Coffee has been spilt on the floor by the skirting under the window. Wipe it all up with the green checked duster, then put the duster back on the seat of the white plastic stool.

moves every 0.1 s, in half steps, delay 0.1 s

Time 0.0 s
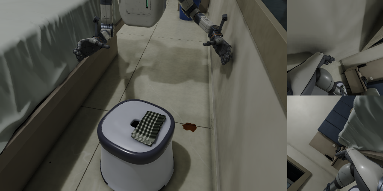C539 R453591431555483419417488446096t515488623i521606624m504606625r487607622l472604602e447618548 L584606456434494425428476565096t515512623i521394624m504394625r487393622l472396602e572592569

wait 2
Li501500500r500511501l500502501
Li502500500m501500500r500542494l502524507
Li502500500m502500500r502563467l506554496
Lr503549448l507560468
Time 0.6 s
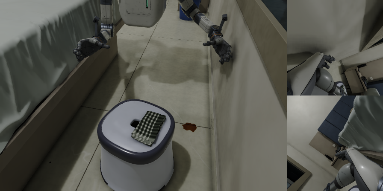C539 R453591431555483419417488446096t515488623i521606624m504606625r487607622l472604602e447618548 L584606456434494425428476565096t515512623i523395624m505394625r488439612l474425609e572592569

Ll505537455
Ll501510466
Ll500500486
Lr500500498l500498495
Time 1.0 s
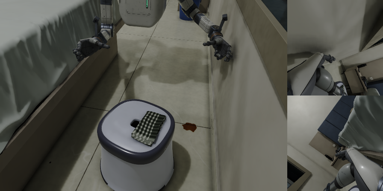C539 R453591431555482419417488446096t515488623i521606624m504606625r487607622l472604602e447618548 L584606456434494425428476565096t515512623i523394624m506394625r490460571l479462564e572592569

Lr500499496l500499497
Re490500499
Re482498501 Lr500500498
R500498500e476498498 Lr500500499
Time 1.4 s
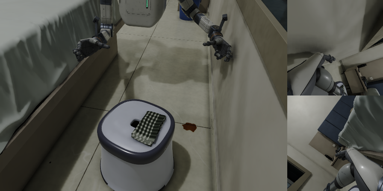C539 R453591431555483419417488446096t515488623i521606624m504606625r487607622l472604602e446618548 L584606456434494425428476565096t515512623i523394624m506394625r490459567l478461560e572592569

Re470496498
R500494500498502502500e464494496 L494502498t500490501i500514501m500511500
R500500500500500500500 L500500500t500488501i500515501m500512500
Lt500486501i500512500m500512500
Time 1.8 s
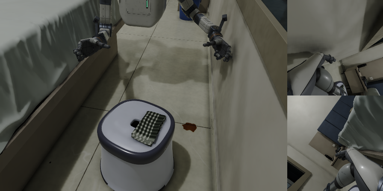C539 R453591431555482419417489446096t515488623i521606624m504606625r487607622l472604602e444618548 L584607456434494425428476566090t515506624i523404626m506400625r490460566l478461560e572592569

Lt500488500m500512500
Lt500495500i501505500m500505500
R498500500 Lt500496500m500505500
Lt500494500i500504500r500500499l501500499
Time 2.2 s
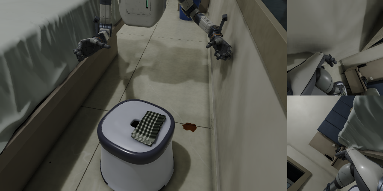C539 R454591431555482419417489446096t515488623i521606624m504606625r487607622l472604602e444618548 L584606456434494425428476565067t515494624i524413625m506412625r490460566l478461560e572592569

Lt500497500i500501500m500502500r500500499
R496500494 Lt500490500i499505500m500505499r500500498l500500498
R493498482500502502500 Lt500502500i500499500m501500500r500500501l500500501
R488492465498502502500 Lt500503500i500499500r500500501l500500501
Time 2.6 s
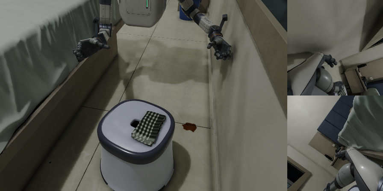C539 R453591430555482418417489446096t515488623i521606624m504606625r487607622l472604602e444618548 L584606456434494425428476565055t515487625i523417625m506416625r490460565l479461558e572592569

R483490451498504502500
R478486440498506502500
R475480430498506504500
R473472422498506504500
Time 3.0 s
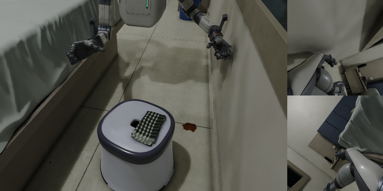C539 R449589419553482417415487449096t515488623i521606624m504606625r487607622l472604602e444618537 L584606456434494425428476565062t515491625i524415625m507414625r490460566l479461560e572592569

R471464420498506504500
R469456418498506502500e484468415
R471448418496506502500e486460415
R473442422496506502500e492454417
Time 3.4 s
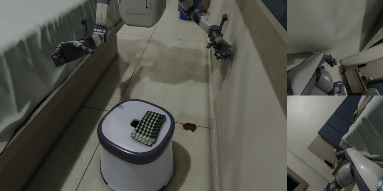C539 R443580401550481416414483452096t515488623i521606624m504606625r487607622l472604602e442613519 L584606456434495425428476565062t515491625i524415625m507414625r490460566l479461560e572592569

R477440430498506502500e493452425
R480438437498506500500e492452433
R484444447498506500500e494454443
R489448457e497456454
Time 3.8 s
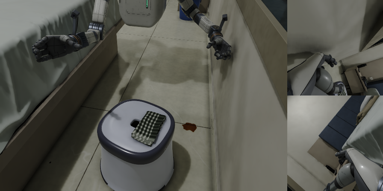C539 R439567386548479415412481456096t515488623i521606624m504606625r487607622l472604602e441603503 L584606456434494425428476565062t515491625i524415625m507414625r490460566l479461560e572592569

R492458467500502500500e498464466
R495470478e500474476
R497484488e499486488
Re500494496
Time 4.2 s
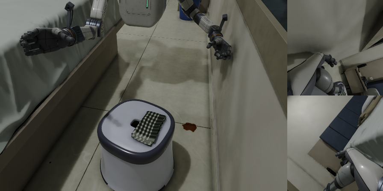C539 R437559380547479414412481457096t515488623i521606624m504606625r487607622l472604602e440595495 L584606456434495425428476565062t515491625i524415625m507414625r490460566l479461560e572592569

Re500500500
Re500502500
Re500500500
Re500500500
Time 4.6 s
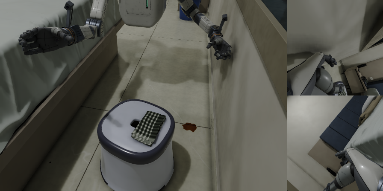C539 R437558380547479414412481457096t515488623i521606624m504606625r487607622l472604602e440594494 L584606456434494425428476565062t515491625i524415625m507414625r490460566l479461560e572592569

Re500500500
R500500500 L498500500
L488502495
L475506488e486514495
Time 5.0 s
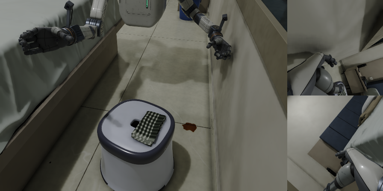C539 R437558380547479414412481457096t515488623i521606624m504606625r487607622l472604602e440594494 L584606456434495425428476565062t515491625i524415625m507414625r490460566l479461560e572592569

L449512477502498498500e484518493
L428518467502498496500e495512490
L411520460502498496500
L409522458502498496500
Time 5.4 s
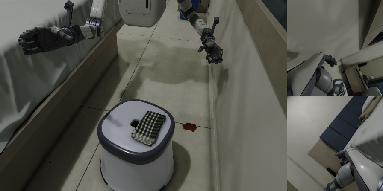C539 R437558380546479414412481457096t515488623i521606624m504606625r487607622l472604602e440594494 L571609450434496425427476565062t515491625i524415625m507414625r490460566l479461560e570595567

L403524453504498496500
L403522453504498496500
L405522451507496492500
L411524450509494489500e538526408
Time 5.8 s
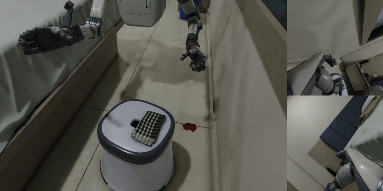C539 R437558380546479414412481457096t515488623i521606624m504606625r487607622l472604602e440594494 L550614440435500424426477563062t515491625i524415625m507414625r490460566l479461560e576598558

L414528444515492483500e513538397
L420530440519490479500
L434526441522488475500
L448522446522488473500
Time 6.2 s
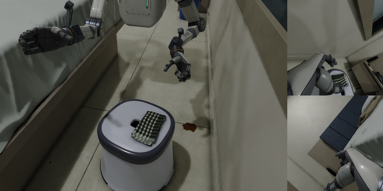C539 R437558380546479414412481457096t515488623i521606624m504606625r487607622l472604602e440594494 L532620428441517421419481556062t515491625i524415625m507414625r490460566l479461560e579606537

L459518449524488474500e443532426
L467518452524488474500e436528432
L471516454524488474500
L473516454524488474500
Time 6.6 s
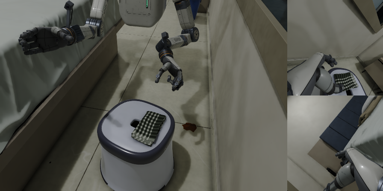C539 R437558380547479414412481457096t515488623i521606624m504606625r487607622l472604602e440594494 L523625417454541421412490546062t515491625i524415625m507414625r490460566l479461560e567613520

L471514452524488472500
L473516454522488473500
L473514456520488475500
L475514460520490477500e446482436
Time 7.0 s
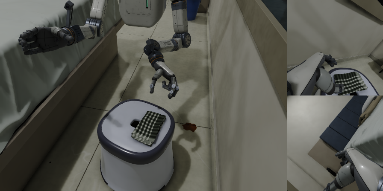C539 R437558380546479414412481457096t515488623i521606624m504606625r487607622l472604602e440594494 L518629407472562427407502537062t515491625i524415625m507414625r490460566l479461560e553614504

L480510471515494483500e465480452
L489504481509496491500
L495502492
hold
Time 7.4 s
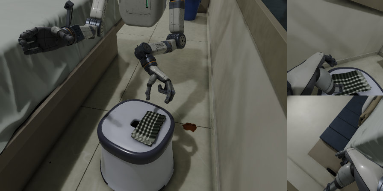C539 R437558380546479414412481457096t515488623i521606624m504606625r487607622l472604602e440594494 L515631401482571432406509534062t515491625i524415625m507414625r490460566l479461560e544611494

hold
hold
L499506492
L493512482
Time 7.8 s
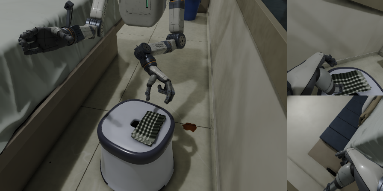C539 R437558380546479414412481457096t515488623i521606624m504606625r487607622l472604602e440594494 L514632401482571432406509534062t515491625i524415625m507414625r490460566l479461560e543610493

L486522465
L481530451
L480536445
L480538446
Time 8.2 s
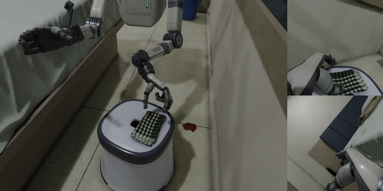C539 R437558380546479414412481457096t515488623i521606624m504606625r487607622l472604602e440594494 L511636392482571432406509534062t515491625i524415625m507414625r490460566l479461560e539608489

L485538459
L490534473
L495534486
L497534492
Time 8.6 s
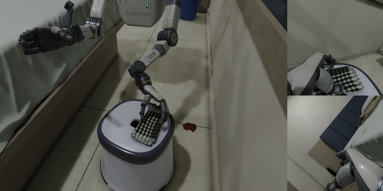C539 R437558380546479414412481457096t515488623i521606624m504606625r487607622l472604602e440594494 L509644385482571431406509534062t515491625i524415625m507414625r490460566l479461560e531602482

L498530494
L498522498
L500514500
Lt497501500
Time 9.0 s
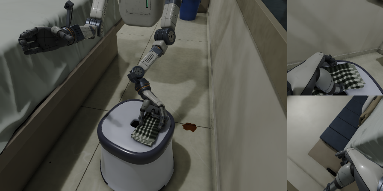C539 R437558380546479414412481457096t515488623i521606624m504606625r487607622l472604602e440594494 L508649383482570431406509534062t518491625i524415625m507414625r490460566l479461560e528599480

L502510502
Lt495501500m499501500
hold
Lt494502500
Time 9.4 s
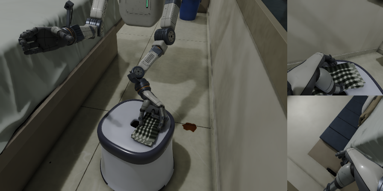C539 R437558380546479414412481457096t515488623i521606624m504606625r487607622l472604602e440594494 L508649383481570431406508534062t518491625i524415625m506414625r490460566l479461560e527599480

Lt496496500i500505500m500505500
Lt497496500
Li500505500m500505500
Lt497496500i500505500m500505500
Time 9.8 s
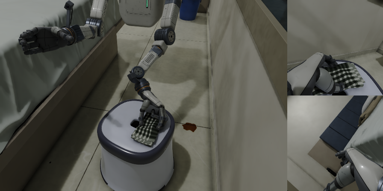C539 R437558380547479414412481457096t515488623i521606624m504606625r487607622l472604602e440594494 L508649383481570431406508534056t518489625i524419625m506418625r490460566l479461560e527599480

Li500505500m500505500
Lt497496500i500505500m500505500
Lt496496500i500505500m500505500
Lt496496500i500505500m500505500
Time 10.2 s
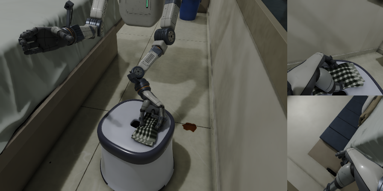C539 R437558380547479414412481457096t515488623i521606624m504606625r487607622l472604602e440594494 L508649383481570431406508534048t519487625i524425625m507423626r490460566l479461560e527599480

Lt496495500i500505500m500506500
Li500505500m500506500
Lt496495500i500505500m499506500
Lt496494500i500505500m499506500
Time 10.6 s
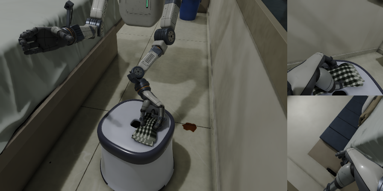C539 R437558380547479414412481457096t515488623i521606624m504606625r487607622l472604602e440594494 L508649383482570431406509534039t519484625i524432625m507428626r490460566l479461560e527599480

Lt496494499i500505500m500506499
Lt497493499i500505500m500506499
Lt497493500i500506500m500506500
Li500506500
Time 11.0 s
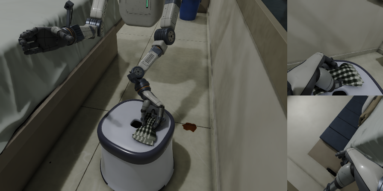C539 R437558380547479414412481457096t515488623i521606624m504606625r487607622l472604602e440594494 L508649383482570431406509534028t518478625i524438626m507433625r490460566l479461560e527599480

Lt497494500i500506500m499506500
Lt497492499i500507499m499507499
Lt497491499i500507499
Li500507499m500501499
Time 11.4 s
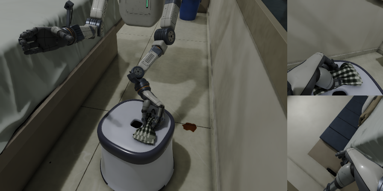C539 R437558380547479414412481457096t515488623i521606624m504606625r487607622l472604602e440594494 L508649383482570431406509534019t518474625i524444626m506438626r490460566l479461560e527599480

Lt498497499i499506499
Li499507499
Lt498491498i498504499m500503499
Lt499476493i497510496m499510497r500500498l500500498
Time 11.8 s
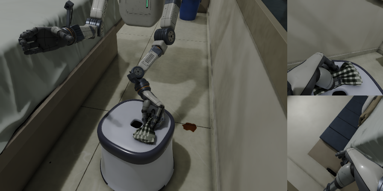C539 R437558380547479414412481457096t515488623i521606624m504606625r487607622l472604602e440594494 L508649383482570431406509534016t518473625i525448626m507437625r490460566l479461560e527599480

Lt501464485i495516492m499516493r500500497
Lt502461481i494519490m499517491l501500497
L502506504t502463482i494520490r500500497
L504496506m498514493r500500497l501499497
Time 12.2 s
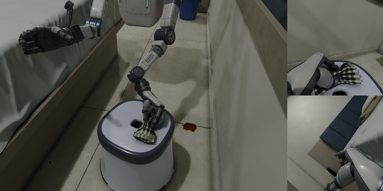C539 R437558380547479414412481457096t515488623i521606624m504606625r487607622l472604602e440594494 L508649383482570431406509534007t518466624i525447626m508443623r490460563l479461557e527599480

L507478509i493521490r500500497
L509456509t502464482m497514494r500500497l500500498e531518510
L515438511t503463482i493522490r500500497l500500498
L524438524m498514493l500500498
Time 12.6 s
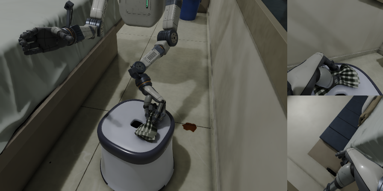C539 R437558380547479414412481457096t515488623i521606624m504606625r487607622l472604602e440594494 L509642385482571432406509534005t517466624i524447626m507444623r491460560l479460554e531602482

L539448539t503462481i493523489m499514492r499499498l500499498
R500500500 L556470556500502500500m499515492
L568488567l500499499
L573496571498502498500t503461481m496514493r500499499l500499499e586524564
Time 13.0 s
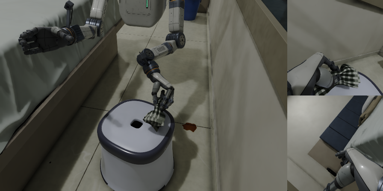C539 R437558380547479414412481457096t515488623i521606624m504606625r487607622l472604602e440594494 L519633394481571432406508534005t517466624i525448626m509445623r490459557l479459552e543608489

L571498571498504498500
L571500571r500499499
L571498573500502500500i492523489r500498499
L569498571500502500500m496514493
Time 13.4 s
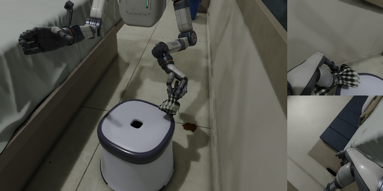C539 R437558380547479414412481457096t515488623i521606624m504606625r487607622l472604602e440594494 L537633412480571432407509536005t517466625i525448626m509445624r490458556l478458551e565612507

L566500565500502500500t503460480m496515493
L556500556500502500500
L545498545500502500500m497515492
L530500528e538478527
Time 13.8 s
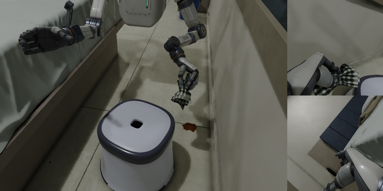C539 R437558380547479414412481457096t515488623i521606624m504606625r487607622l472604602e440594494 L549633424479571433408509538004t516467625i525450626m503446624r490457556l478458551e576609518

L517500515i492520490
L506500506
Lt505458479
hold
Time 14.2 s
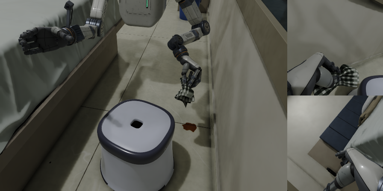C539 R437558380547479414412481457096t515488623i521606624m504606625r487607622l472604602e440594494 L552633427479571433408508538004t515467625i525451625m501447624r490457556l478458551e581605522

hold
hold
hold
hold
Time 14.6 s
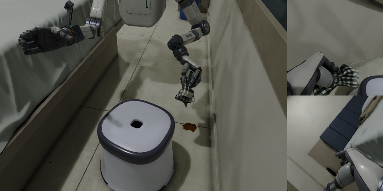C539 R437558380547479414412481457096t515488623i521606624m504606625r487607622l472604602e440594494 L552633427479571433408509538004t515467625i525451625m501447624r490457556l478458551e581605522

hold
R500502500 L500502500
R500514500e500514500 L500514500e502514502
R500530500e498530500 L500530500e502530502
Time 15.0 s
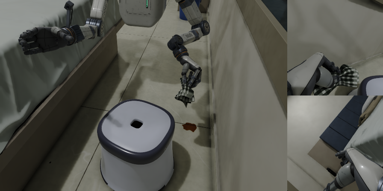C539 R437559380546479414412481457096t515488623i521606624m504606625r487607622l472604602e441594494 L552634427479571433408509538004t515467625i525451625m501447624r490457556l478458551e581606522

R500544500e504542500 L500544500e500540502
R500552500e518546499 L500552500e498542504
R502550498e512544499 L500548500e500542502
R500544500e502542500 L500542500e500542502
